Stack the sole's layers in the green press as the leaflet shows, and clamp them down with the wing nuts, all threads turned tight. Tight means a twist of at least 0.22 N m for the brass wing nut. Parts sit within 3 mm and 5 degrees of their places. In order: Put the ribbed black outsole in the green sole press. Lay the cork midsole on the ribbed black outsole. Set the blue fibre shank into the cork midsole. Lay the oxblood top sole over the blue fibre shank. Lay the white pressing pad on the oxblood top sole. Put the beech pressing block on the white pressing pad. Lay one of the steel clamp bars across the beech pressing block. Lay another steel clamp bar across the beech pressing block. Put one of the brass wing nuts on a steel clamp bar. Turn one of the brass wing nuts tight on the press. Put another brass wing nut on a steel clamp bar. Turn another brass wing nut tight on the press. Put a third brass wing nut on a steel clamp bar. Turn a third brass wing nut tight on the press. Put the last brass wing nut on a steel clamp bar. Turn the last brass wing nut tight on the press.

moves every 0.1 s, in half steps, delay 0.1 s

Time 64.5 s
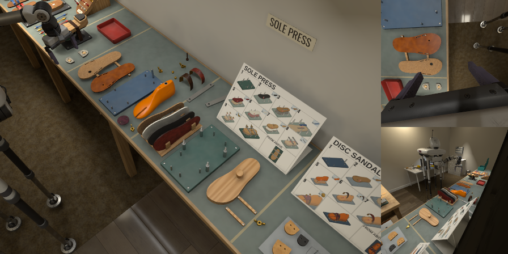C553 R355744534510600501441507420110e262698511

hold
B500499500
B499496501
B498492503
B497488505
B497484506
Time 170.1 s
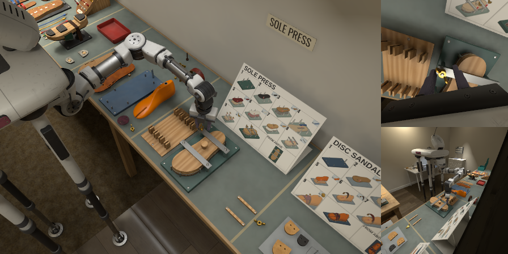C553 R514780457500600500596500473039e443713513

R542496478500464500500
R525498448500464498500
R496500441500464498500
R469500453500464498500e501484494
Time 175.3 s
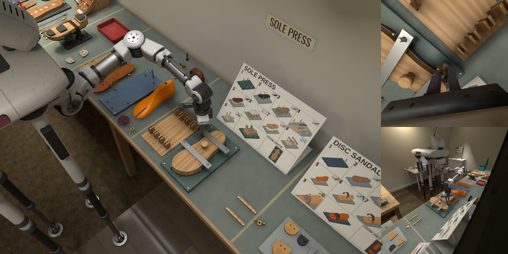C553 R511782455500600500497500600016e443711513

R500500496500602502500
R498500496500602502500e502510500
R498500496500602500500
R498500496500594500500
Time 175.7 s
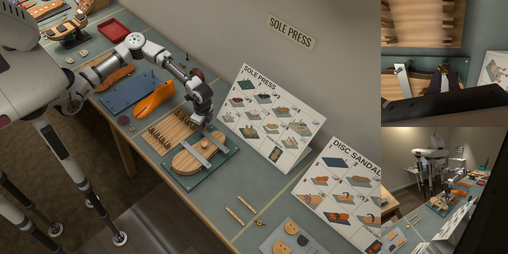C553 R511782455500600500562500579016e443713513

R498500496500562500500e502508500
R498500496500528500500
hold
hold
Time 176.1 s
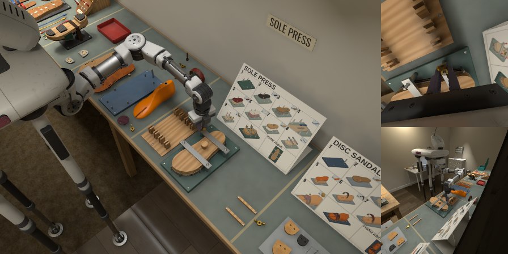C553 R511782455500600500585500553016e443715514

R498500496500504500519
hold
hold
hold
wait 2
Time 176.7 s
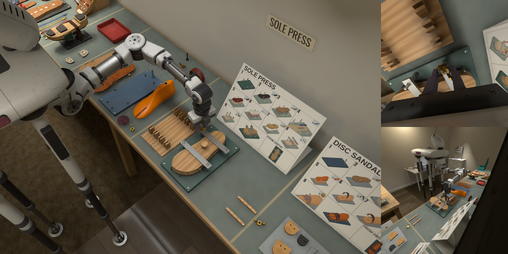C553 R511782454500600500586500551035e443715514

R500498500
R500484500
R500468502
R498450520500496500500
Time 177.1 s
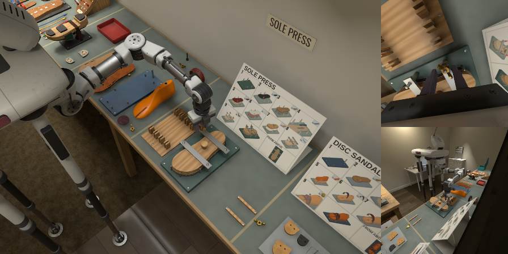C553 R511780454500600500586500551035e443715514

R492444543500492500500e472470521
R486460583500488500500e452476541
R479484612500486500500e438490554
R477500630498484502500e428502561
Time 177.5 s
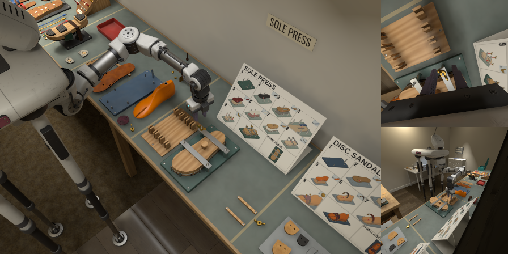C553 R509771465500600501583499556035e438710518

R477500632498484502500e426498555
R477500632500484500500
R477500632502484500500
R477500632502482500500e436504536
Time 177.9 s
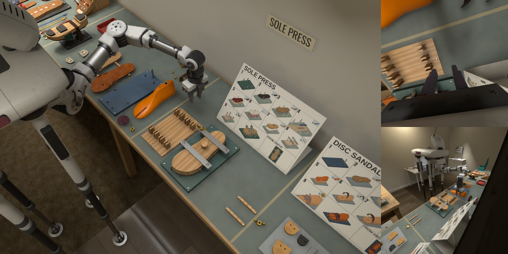C553 R504771492500600500576500565035e423710529

R475500632500482500500e441502530
R475500632500484500500e447502525
R475500630500484500500e454506522
R477500630502484500500e462506516
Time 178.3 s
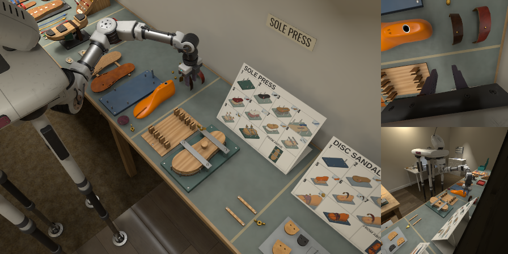C553 R499771519500600500568500573035e411711535

R477500632502484500500e469508513
R477502632500484500500e475506510
R477502630500482500500
R478510620502482500500
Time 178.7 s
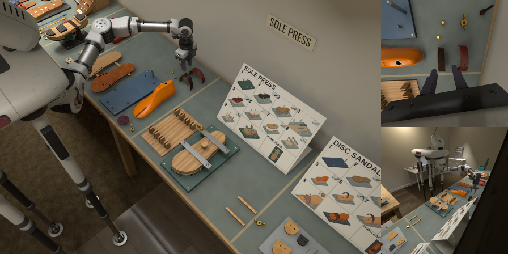C553 R494771545500600499559500581035e404712538

R479524606502484500500
R483542591502486500500
R486556575500486500500e510532503
R490568555500488500500e510530501
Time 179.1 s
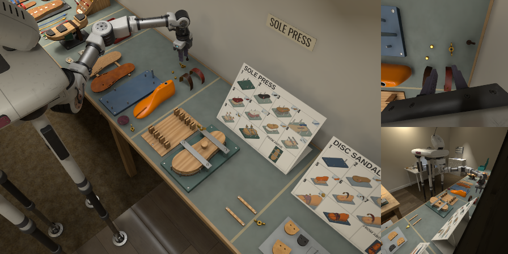C553 R490777566500600500550500587035e403717539

R494570540502490500500
R498558524502492500500
R499536514
R499516508
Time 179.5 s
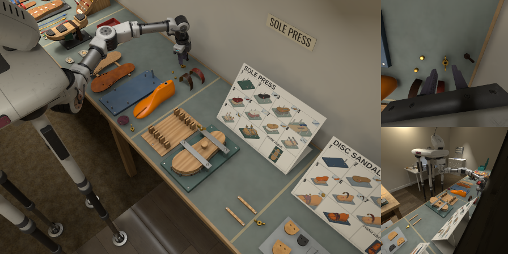C553 R489790573500600500544500590035e405724539

hold
R500502500
hold
hold
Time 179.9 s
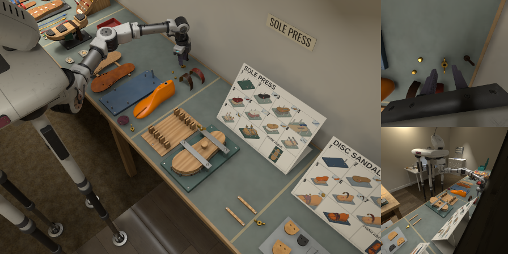C553 R488791574500600500543500590035e405725539

hold
R500510500
R500524500
R500542500
R500550500
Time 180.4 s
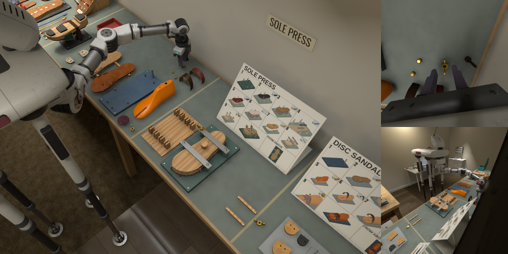C553 R488794574500600500543500590035e405726539

R500542500500502500500
R500526500
hold
hold
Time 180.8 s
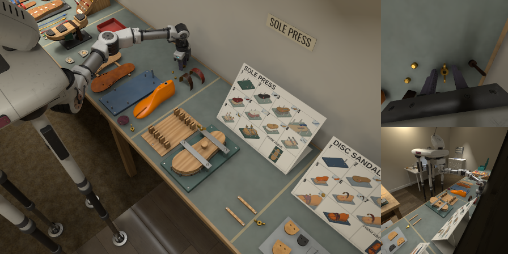C553 R488801574500600500544500590035e405731539

hold
hold
hold
R500504500
R500500500500500500465
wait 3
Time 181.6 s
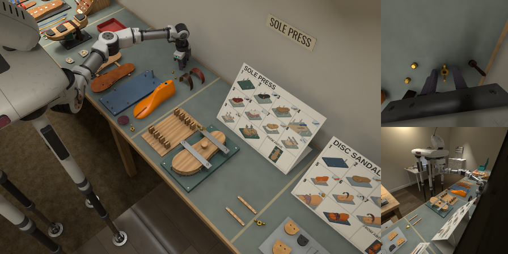C553 R488801574500600499544500590027e405731539

hold
hold
R500496500
R500476496
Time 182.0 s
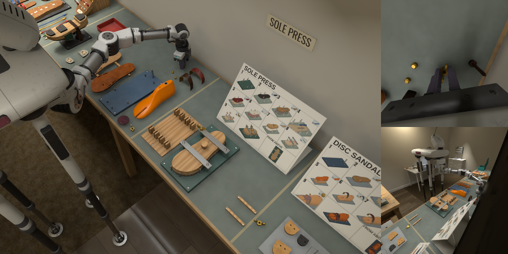C553 R488801574500600500544500590016e405731539

R503450488e494464499
R507414475e492446501
R508392461e492440499
R509384447e490436497
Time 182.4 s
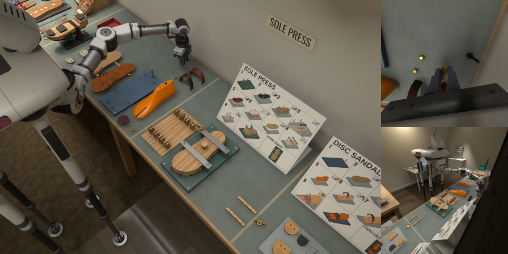C553 R489788571500600500544500590016e404725539

R511402433e493446493
R516418419e497450492
R517440405
R519466389
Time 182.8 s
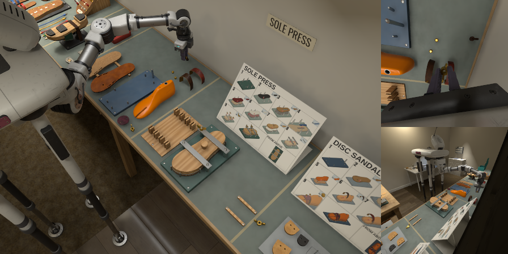C553 R492769556500600500544500590016e403713538

R522484378e513480491
R525498370500500500500e523482488
R527500366e527488487
R525500366e538492484
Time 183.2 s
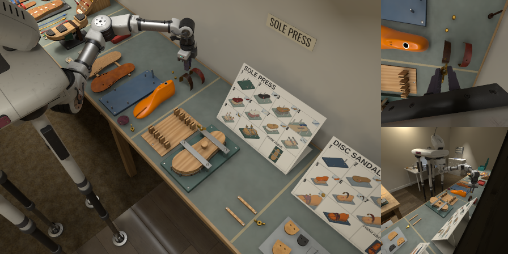C553 R496766532500600501544499590016e405708537

R525500366e544488478
R525500366e551492475
R525500366e555494471
R525500366e560494466
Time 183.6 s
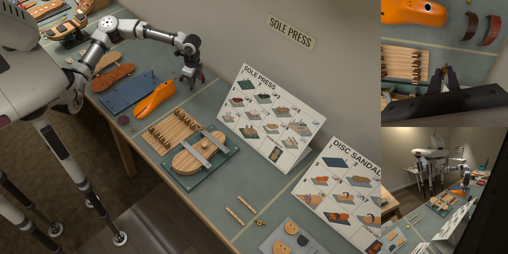C553 R502766505500600501544499590016e414706533

R525500366e564492458
R525500366e567492452
R525500366e570494447
R523500366e570496441
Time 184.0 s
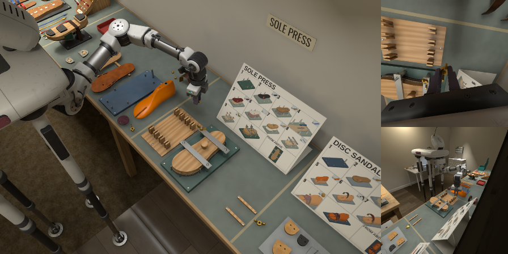C553 R507766478500600501544500590016e427705524

R523500366e571500435
R525500366e569502429
R525500366e568500420
R525500366e565502414
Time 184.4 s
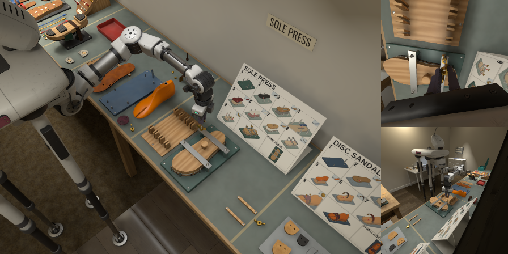C553 R512766450499600501544500590016e442705511

R525500368498500498500e559504411
R525506372e556510407
R522516380e547514410
R518526395e541518416
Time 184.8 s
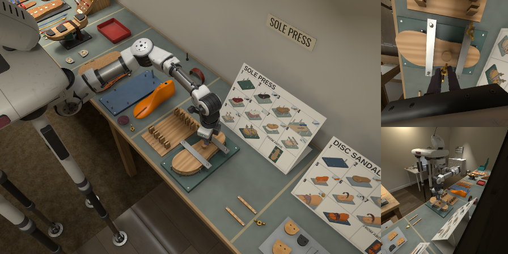C553 R517767424500600500544500590016e455705493

R515532415
R512530445
R507524469
R503512486
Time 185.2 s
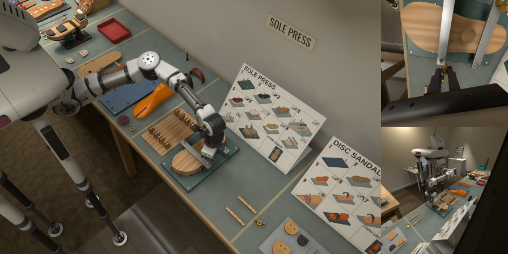C553 R520773409500600500544500590016e462710479

hold
hold
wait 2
R496502504
R491506505
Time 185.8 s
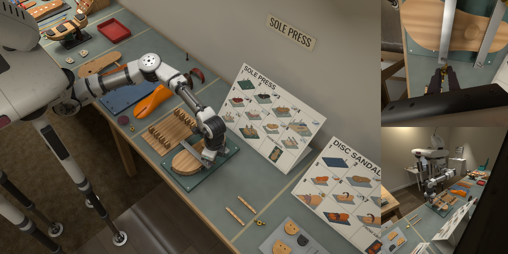C553 R520774408500600500544500590016e462711477

R485512507
R483516508
R485518507
R492518503
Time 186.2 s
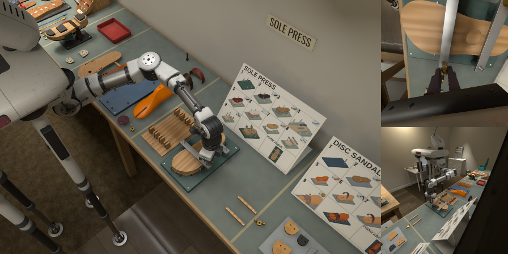C553 R518776409500600500544500590016e462711480

R498514502
R500510500
hold
hold
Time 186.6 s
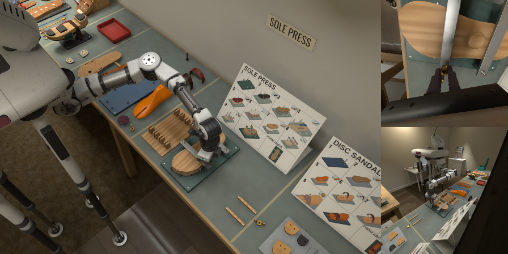C553 R517779409500600500544500590016e462713481

R500500500
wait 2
R500506500
R500510500e500496498
R500512500e500498498
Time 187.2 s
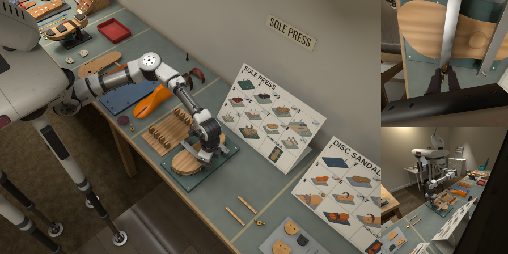C553 R517780409500600500544500590016e462713481

R500510500500508500500
R500508500500546500500
R500502500502590500500e502510500
R500502500502614500500
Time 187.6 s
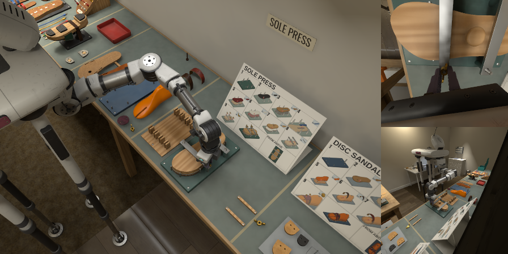C553 R517782409500600500561500579016e462714481

R500502500502620500500e502510500
R500502500500620500500
R500502502500614500500e502510502
R502502502500574500500
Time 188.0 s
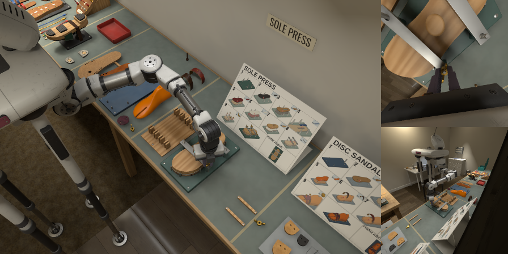C553 R517782409500600500600500509015e462716481

R502502502502532500500
hold
hold
R502502502500498500524
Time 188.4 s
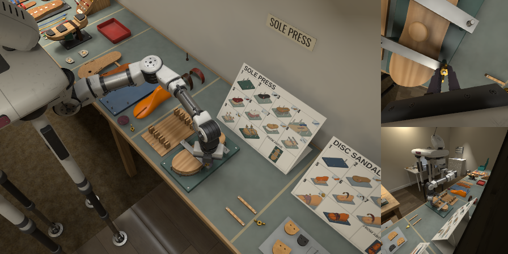C553 R516782409500600500599500485015e462717481

hold
hold
hold
hold
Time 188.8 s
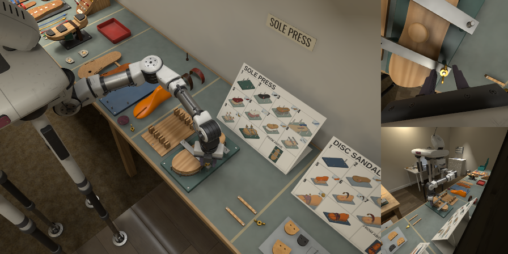C553 R517782409500600500599500486039e462717482

hold
R498498496500498500500
R482488476500486500500
R464476458500474500500
R451480467500466500500e496478500
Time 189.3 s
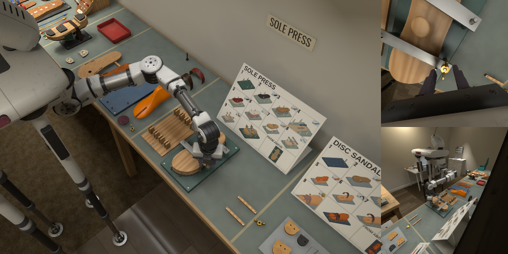C553 R514780406500600500600500492039e462717481

R448492495500464500500
R461500532500464500500
R479500554500464500500
R511500555500464500500
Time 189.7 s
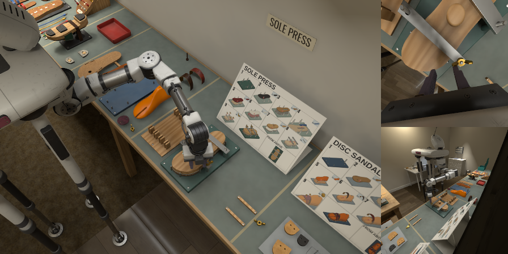C553 R506779407500600500599500516040e461713484

R534500538500464500500e495496512
R550500503500464500500e511498473
R553500473500464500500e521502446
R542502446500464500500e523504434
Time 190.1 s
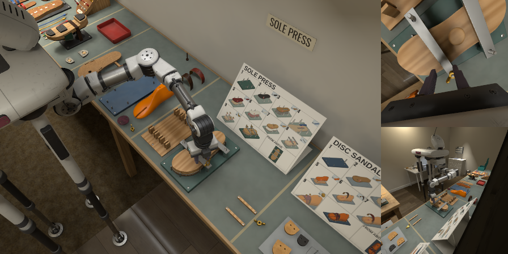C553 R512779412500600500591500540039e459713487

R521502434500464500500
R490500439500466498500
R464500462500466498500
R450500497498466498500
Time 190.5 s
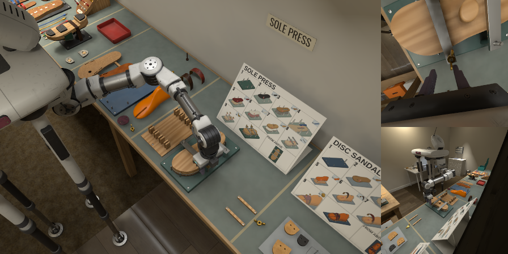C553 R515779401500600501579500562040e463713475

R451500529498464500500e483482549
R473500548500464502500e481482550
R503500551500464502500
R537500534500464500500
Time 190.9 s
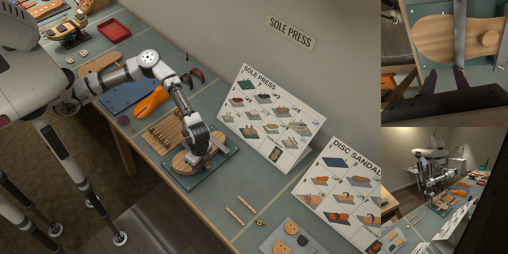C553 R507779406500600500561500579039e461710482

R557500512502464500500
R564502482502464500500
R558502460500464500500e518508436
R529502447500466498500
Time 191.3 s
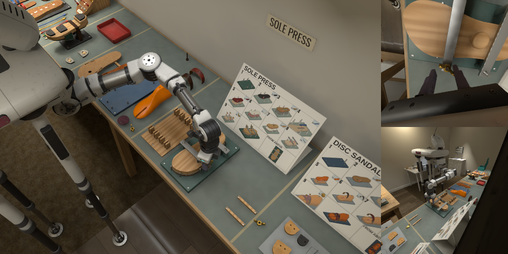C553 R518779407499600500539500592040e462712480

R497498449500466498500
R461498468500466498500
R442500492500464500500
R450500521500464500500e486478541
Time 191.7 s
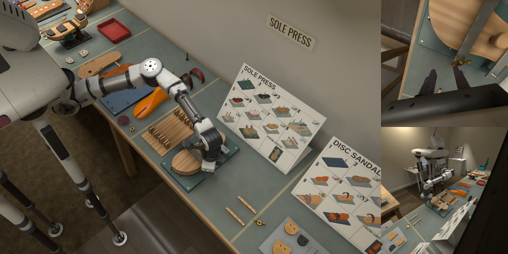C553 R516779399500600501516499599040e464712472

R472500541498464500500e483480547
R509500549500464500500e489490533
R538502544500466502500e497504514
R562500526500464502500e508510485
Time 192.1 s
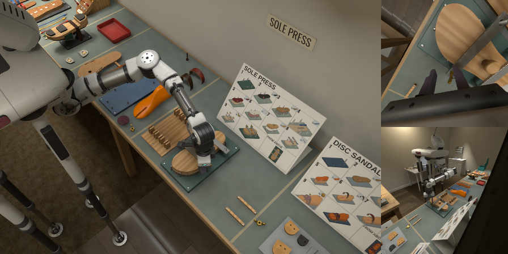C553 R512779406500600500491500600039e461708479

R572502505500464500500e514514461
R557502476500464498500
R528502457502466498500
R489498451500466498500
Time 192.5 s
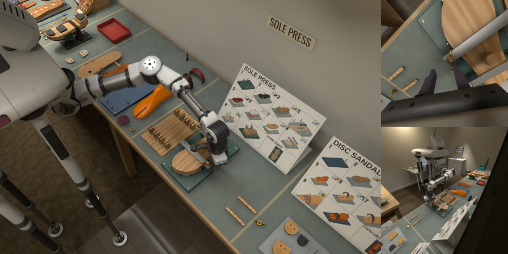C553 R524779406500600500466500594040e463711474

R460500458500466498500
R447500485498464500500e492478517
R450500513498464500500
R478500544500464500500
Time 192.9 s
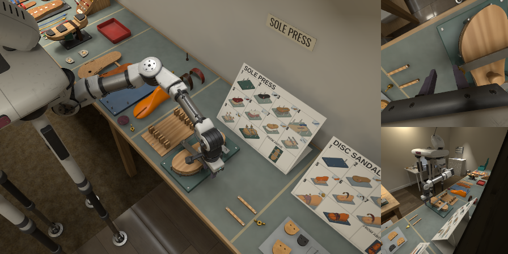C553 R517779400500600500444500583039e464709470

R502500557500466500500
R536500558500464502500
R548500547500466502500e499504506
R518504522500478500500
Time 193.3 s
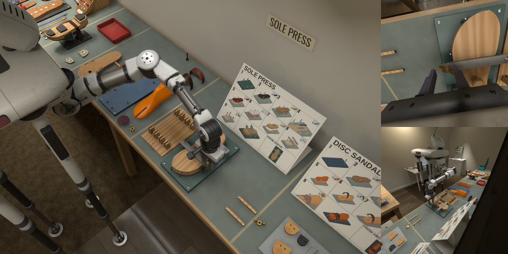C553 R519779409500600500425500567039e461707478

R475506493
R465510484
R483514492
R498514500
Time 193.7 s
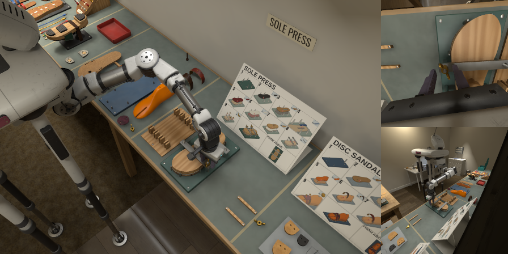C553 R516781410500600500421500562039e461707480

hold
hold
hold
R500500500500544500460e500500500
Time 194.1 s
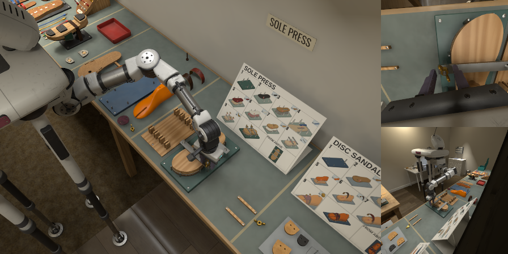C553 R516782410500600500422500562039e461707480

R500500500502588500500
R500500500502612500500
R500500500500614502500e504520504
R500500500500614502500
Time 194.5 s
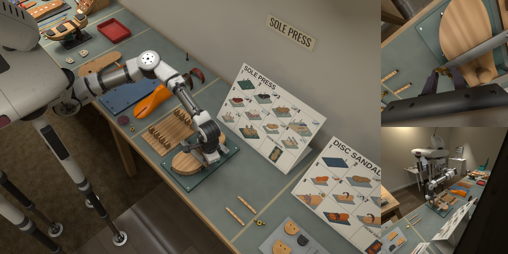C553 R516782409500600500468500595025e461709480

R500500500500614500500e502512504
R500500500500614500500
R500500500500616500500e502510502
R500500500502616500500
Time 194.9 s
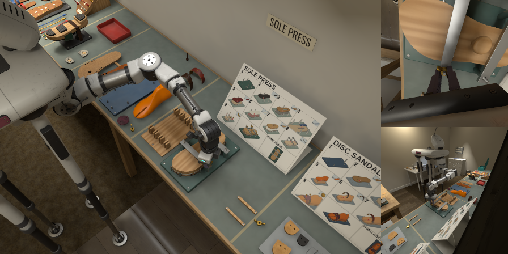C553 R516782410500600500545500589016e462713481

R500500500502614500500
R500500498500614500500e502514502
R500500500500614500500
R500500500500616500500e502508500
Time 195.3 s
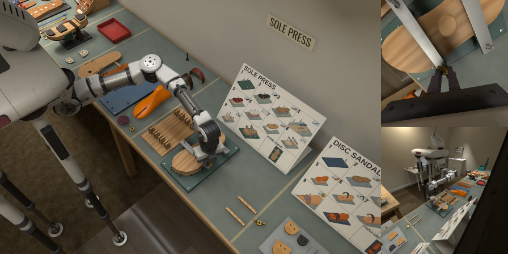C553 R516782410500600500595500530016e462716482

R500500500500608500500
R500500500500572500500
R500500500500534500500
hold
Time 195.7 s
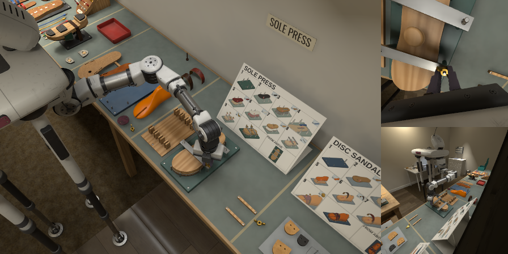C553 R516782410500600500596500473016e462718482

hold
R500500500502506500519
hold
hold
hold
